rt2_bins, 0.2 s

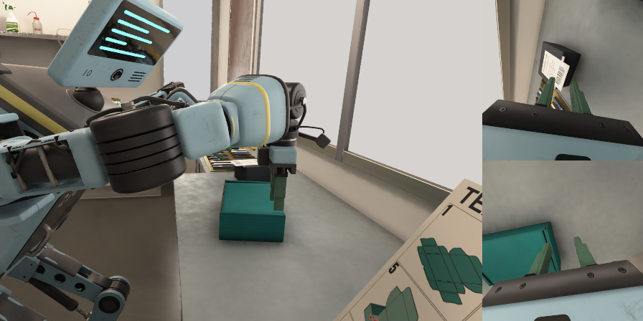R 609 -195 121, 2 -2 -100, -5 -100 2, 44. L 511 232 120, 71 27 -64, -60 -24 -77, 30. Base. Camera 469 -755 351, 10 96 -25, 99 -9 5

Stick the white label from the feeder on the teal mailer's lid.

0 128 128 128 128 128 128 152 128 128 128 128 128 128 185 128 128 128
